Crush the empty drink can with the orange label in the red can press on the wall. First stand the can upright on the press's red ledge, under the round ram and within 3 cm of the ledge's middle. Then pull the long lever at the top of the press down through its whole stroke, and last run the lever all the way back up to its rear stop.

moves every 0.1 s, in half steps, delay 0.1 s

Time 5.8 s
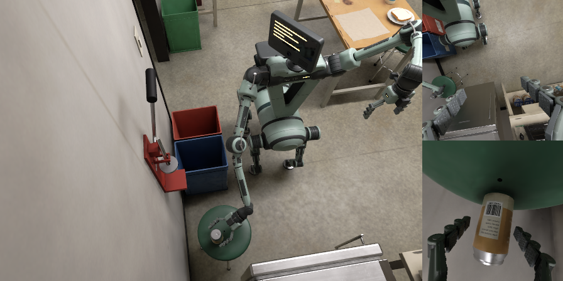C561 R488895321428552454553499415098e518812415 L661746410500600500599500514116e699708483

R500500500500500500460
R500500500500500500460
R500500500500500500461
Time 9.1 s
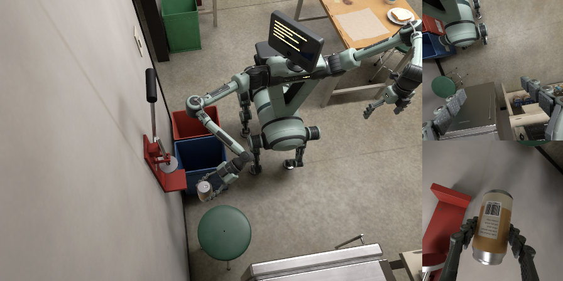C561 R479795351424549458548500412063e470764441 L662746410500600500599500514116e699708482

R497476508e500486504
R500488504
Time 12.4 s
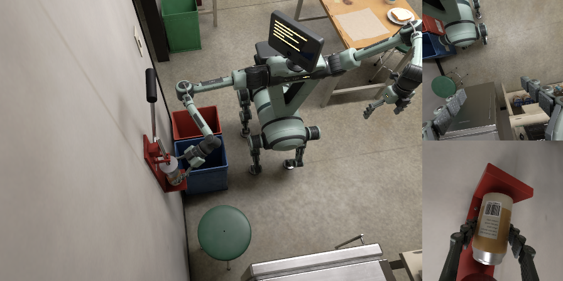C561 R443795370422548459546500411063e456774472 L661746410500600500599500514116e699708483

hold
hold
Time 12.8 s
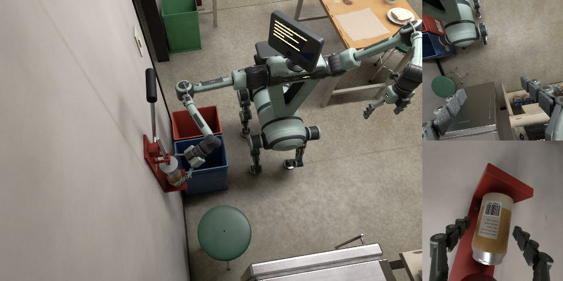C561 R443795370422548459546500411095e456774472 L661746410500600500599500514116e699708482

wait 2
R512498505
R525496512
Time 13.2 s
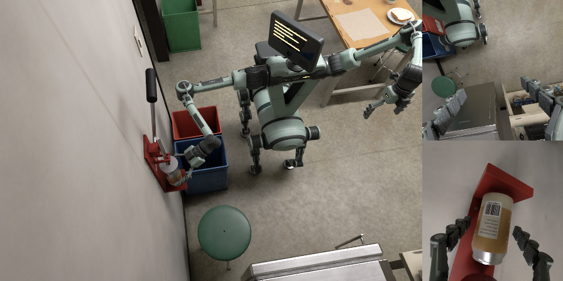C561 R443795370422548459546500411095e456774472 L661746410500600500599500514116e699708482

R546490524
R563482534
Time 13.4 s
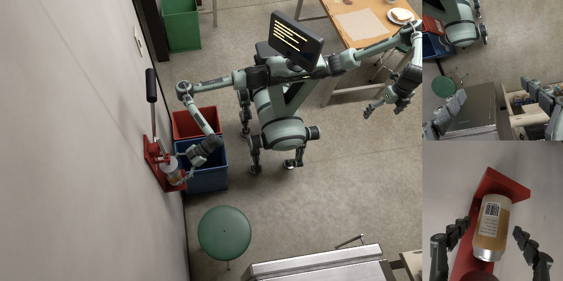C561 R446794372422548459546500411095e456774473 L661746410500600500599500514116e699708482

R575476539
R579468541498500498470
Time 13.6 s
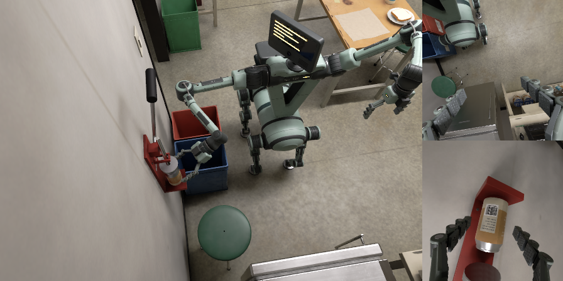C561 R453793375422548459547500412095e456774472 L661746410500600500599500514116e699708482

R571448537490504497500
R558430527484506497500
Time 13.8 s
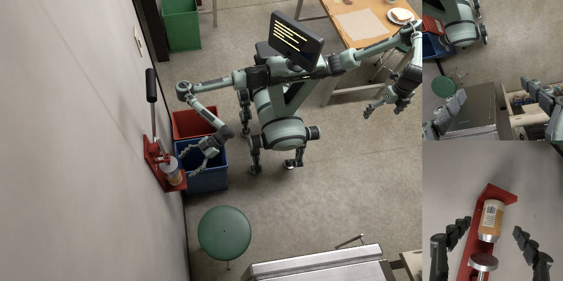C561 R461789380423548458547499412095e456773471 L661746410500600500599500514116e699708482

R535426515480508496500
R512428503478508496500
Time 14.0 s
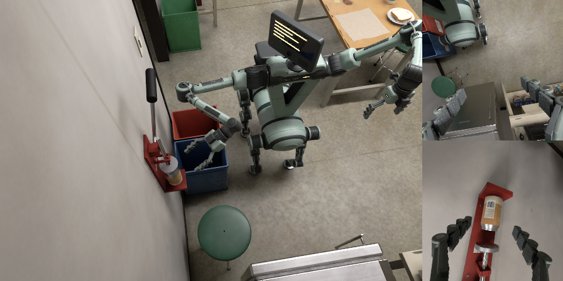C561 R467784383423547457546495411093e457772469 L661746410500600500599500514116e699708482

R502430498478508496500e505478492
R502426498476508496500e505468494
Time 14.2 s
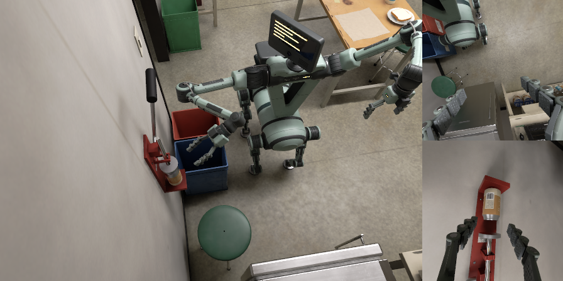C561 R469774384422544455542485411065e457770467 L662746410500600500599500514116e699708482

R500420498474508496500e504462498
R500418498474508496500e504462498
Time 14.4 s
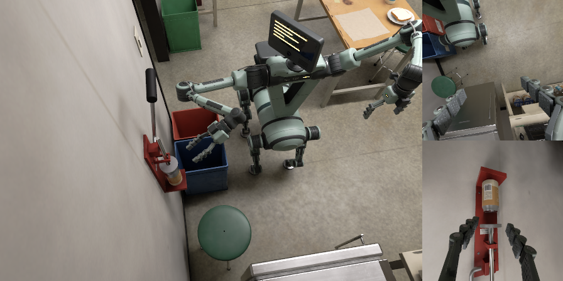C561 R470766384422541454539476411065e458767466 L661746410500600500599500514116e699708482

R500406498470508495500e509458495
R500394496466510495500e511454493
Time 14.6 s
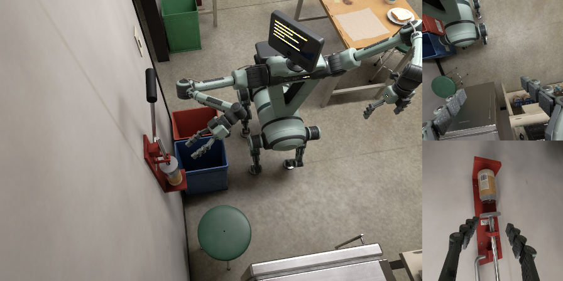C561 R470757383421538452536467413065e459762466 L661746410500600500599500514116e699708482

R500388496465510493500e513454489
R500388498463510493500e515454489
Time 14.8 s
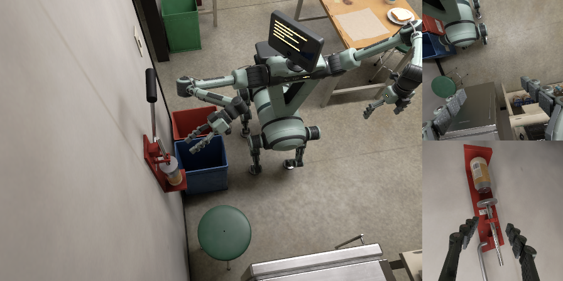C561 R470745383420534451532455417065e460757465 L661746410500600500599500514116e699708482

R500388498462510495500
R500388496464510495500
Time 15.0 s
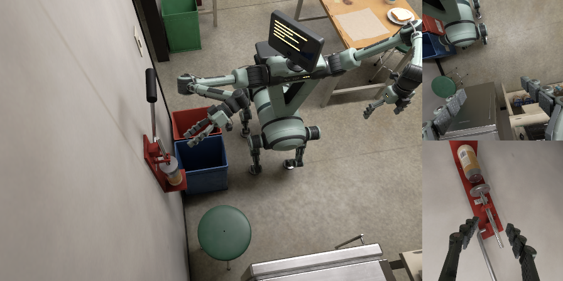C561 R470733383419530449527443423065e462752464 L661746410500600500599500514116e699708483

R500390496464510495500
R500390498462512495500
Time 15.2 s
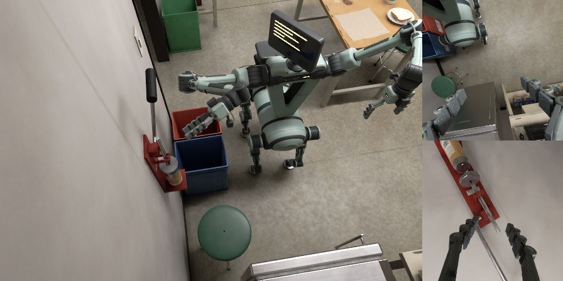C561 R470720382418525449523432430065e464747462 L661746410500600500599500514116e699708483

R500390498464512495500
R500388496464510497500e533446489
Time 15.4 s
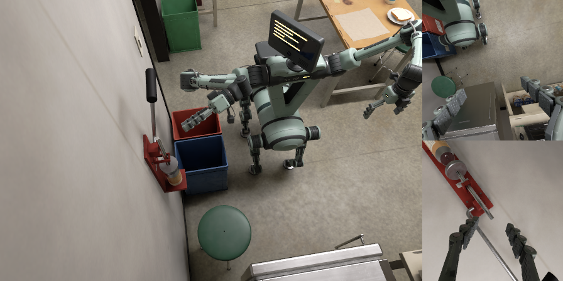C561 R470708382416520450517423439065e467741460 L661746410500600500599500514116e699708483

R500388498464510497500
R500388500462510495500
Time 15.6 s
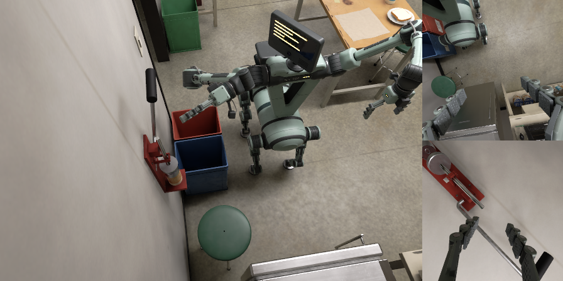C561 R470696382414516451513415449065e471735459 L662746410500600500599500514116e699708482

R502390496462510495500
R500390496464510497500
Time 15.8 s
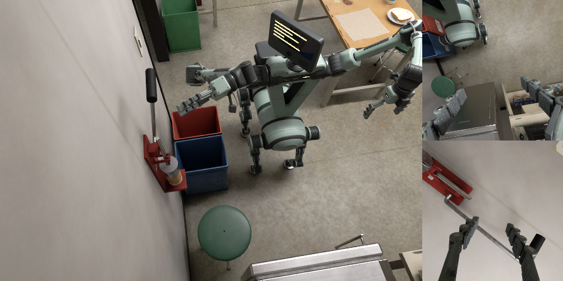C561 R469683382413512453509408461065e475729457 L661746410500600500599500514116e699708483

R500392498464510497500
R500396498466510497500
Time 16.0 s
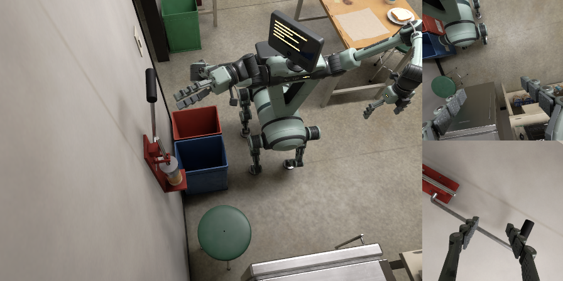C561 R469671381411508455505404474065e481724455 L661746410500600500599500514116e699708483

R500410496470508497500
R500430496476506498500
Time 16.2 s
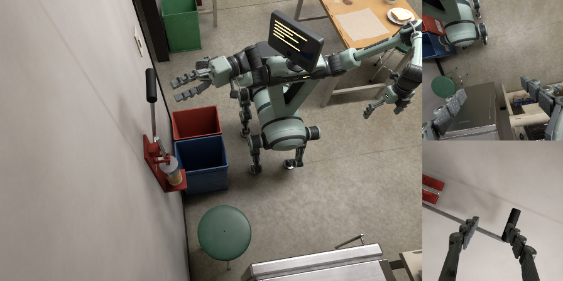C561 R469662381410505457502401483065e487718453 L661746410500600500599500514116e699708483

R500454498484504501500e530476499
R500472498490502501500e518484506
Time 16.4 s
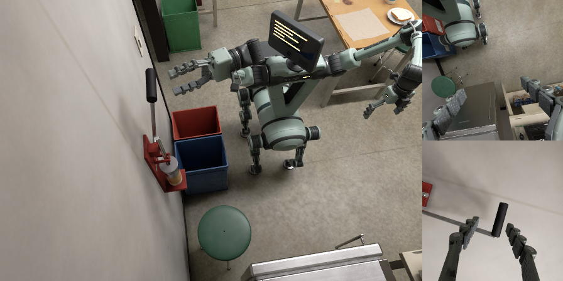C561 R469651381408502460499400495065e493714451 L662746410500600500599500514116e699708483

R500486498e508492505
hold
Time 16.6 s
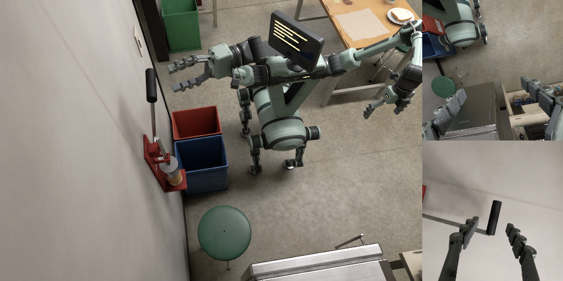C561 R470648381408501461499400499065e496712452 L661746410500600500599500514116e699708483

hold
hold
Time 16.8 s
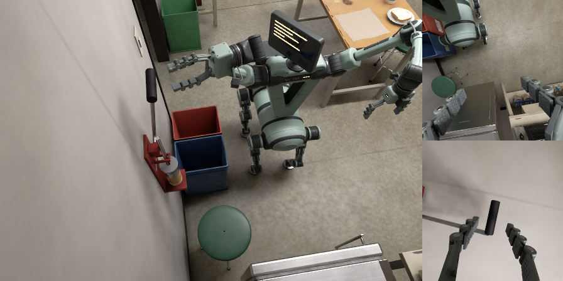C561 R470647381408500461500400500065e496711452 L662746410500600500599500514116e699708483

R490500497
R479500492
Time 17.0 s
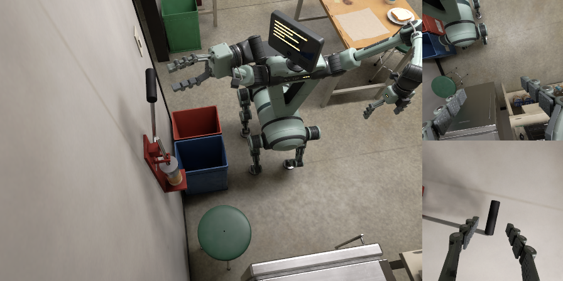C561 R470648381408500461500400500065e496711452 L661746410500600500599500514116e699708483

R459502484
R446502479
